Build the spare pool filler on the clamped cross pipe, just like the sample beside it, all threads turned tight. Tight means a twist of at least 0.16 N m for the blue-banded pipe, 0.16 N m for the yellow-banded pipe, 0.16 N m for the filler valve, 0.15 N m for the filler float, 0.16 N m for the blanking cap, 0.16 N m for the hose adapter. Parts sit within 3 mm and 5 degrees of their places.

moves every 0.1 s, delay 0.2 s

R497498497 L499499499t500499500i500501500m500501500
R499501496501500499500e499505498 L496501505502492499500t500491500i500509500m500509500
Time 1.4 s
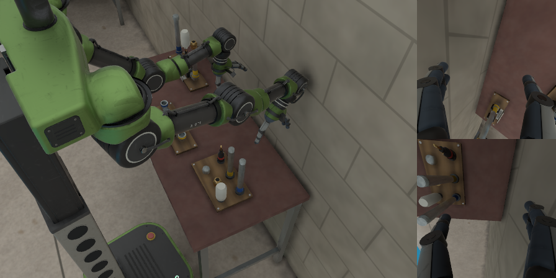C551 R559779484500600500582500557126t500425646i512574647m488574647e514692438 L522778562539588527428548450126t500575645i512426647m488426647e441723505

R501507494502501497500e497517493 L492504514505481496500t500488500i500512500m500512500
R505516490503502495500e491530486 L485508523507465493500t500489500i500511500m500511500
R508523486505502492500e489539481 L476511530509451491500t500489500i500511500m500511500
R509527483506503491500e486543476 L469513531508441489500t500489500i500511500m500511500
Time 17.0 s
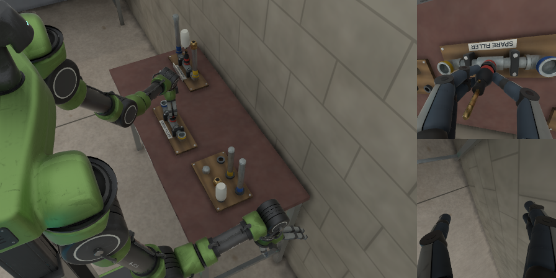C551 R559795376554583514579444524126t500425646i512574647m488574647e465745335 L453820551501598480494520598017t500517644i512481647m488484647e418734470

hold
hold
L499500498499503499500
hold
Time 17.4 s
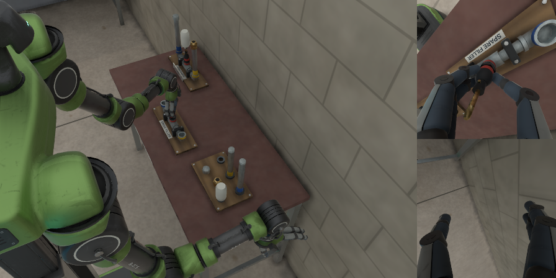C551 R559795376554583514580444524126t500425646i512574647m488574647e465745335 L453820551494598482527519595017t500516644i512481647m488483647e417735469

hold
hold
Lt500488495i500513495m500511496
L498500497499498500500t500499500i500501500m500501500
L498500497499486500500t500501500i500499500m500499500
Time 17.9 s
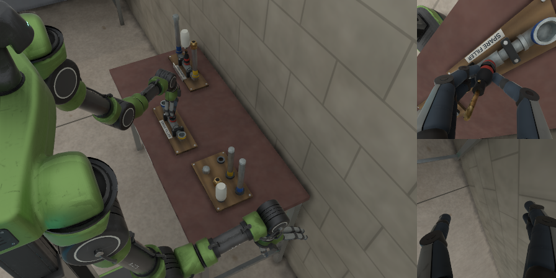C551 R559795376554583514580444524126t500425646i512574647m488574647e465745335 L453820551495598482528519594017t500516644i512481647m488483647e417734469

L498500497499471500500t500502500i500498500m500498500
L497500497499452501500t500503500i500496500m500497500
L497499497499437501500t500505500i500494499m500493499
L497499498500428501500t500506500i500496499m500494499
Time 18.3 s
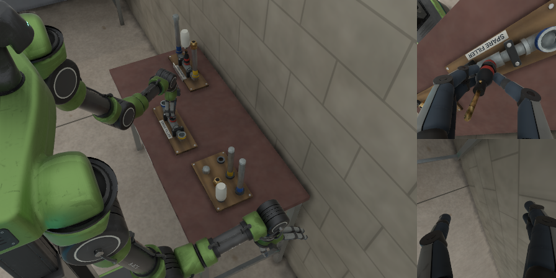C551 R559795376554583514579444524126t500425646i512574647m488574647e465745335 L453820551500598480504520598024t500521644i512479648m488481647e417734470

L498498499501425500500t500506501
L498498499501424500500m500499500
L498498499501424501500t500500501
L498498498500423501500i500501500
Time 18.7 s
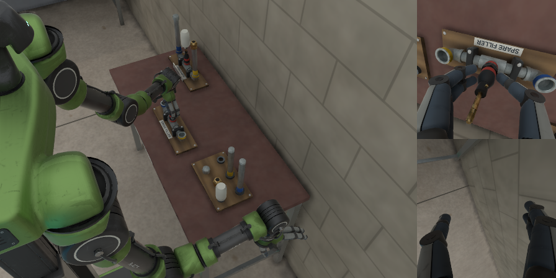C551 R559795376554583514579444524126t500425646i512574647m488574647e465745335 L452820550515598485432521570035t500527645i512475647m488475646e420732473

L499498498500423501500
L499498497500423501500
L499498497500424501500
L499498497500424500500
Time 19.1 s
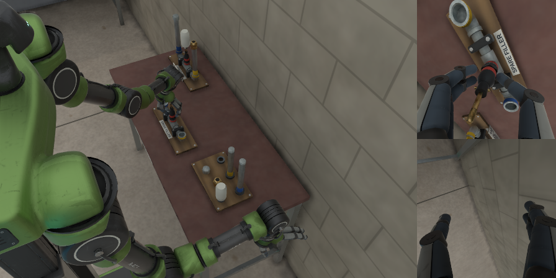C551 R559795376554583514579444524126t500425646i512574647m488574647e465745335 L452820550520598504403521485033t500526645i512476647m488476647e423726479

L499498497500424500500
L500498497499424500500
L500498497499424500500
L500498497499424500500
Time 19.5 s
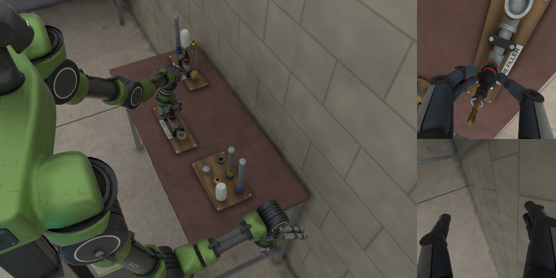C551 R559795376554583514579444524126t500425646i512574647m488574647e465745335 L453820550513598517439521424033t500526645i512476647m488476647e424722484

L500498497499424500500
L500498498500423499500
L500499498500423499500
L501499498500423499500
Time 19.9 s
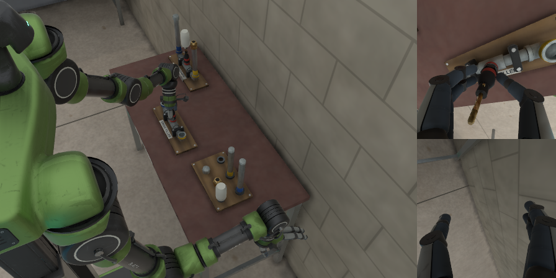C551 R559795376554583514579444524126t500425646i512574647m488574647e465745335 L453820550496598520517521404033t500526646i512476647m488476647e422722484

L501498498499424499500
L501498499500424499500
L500499499500424499500
L500499499500424499500
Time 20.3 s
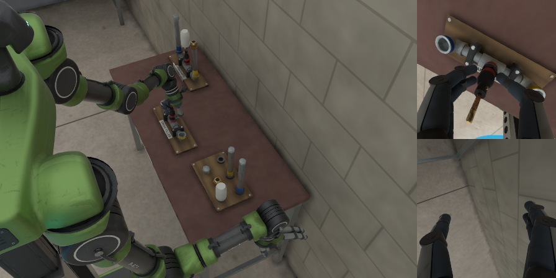C551 R559795376554583514579444524126t500425646i512574647m488574647e465745335 L453820550482598511583521449033t500526646i512476647m488476647e418728479

L500499500500424499500
L500499500500424499500
L500499500501425499500
L500498500501433499500
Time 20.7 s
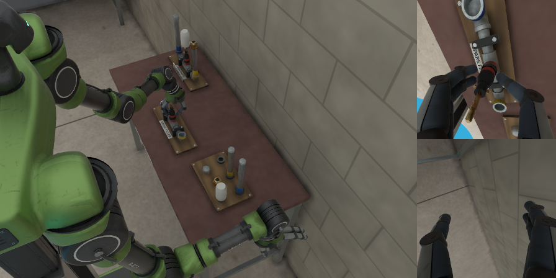C551 R559795376554583514579444524126t500425646i512574647m488574647e465745335 L452820550480598494594521529033t500526646i512476647m488476647e416732473

L500499499501445499500
L501498500501464499500
hold
L500499499501492500500
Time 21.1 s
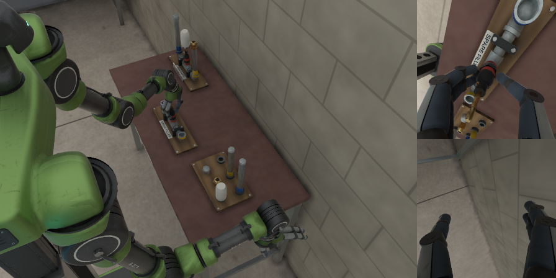C551 R559795376554583514579444524126t500425646i512574647m488574647e465745335 L453820551489598484557520580033t500526646i512476647m488476647e416734470

hold
hold
hold
hold
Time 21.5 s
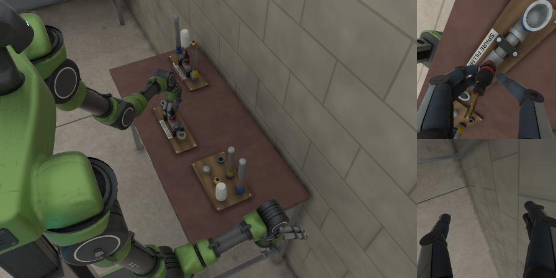C551 R559795376554583514579444524126t500425646i512574647m488574647e465745335 L453820551490598484551519584033t500526646i512476647m488476647e416734469

hold
hold
L499499498
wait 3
Lt500496500i500504500m500504500
Lt500495500i500505500m500505500
Lt500495500i500505500m500505500
L499499498500501500500t500495500i500505500m500505500
Lt500498500i500505500m500505500
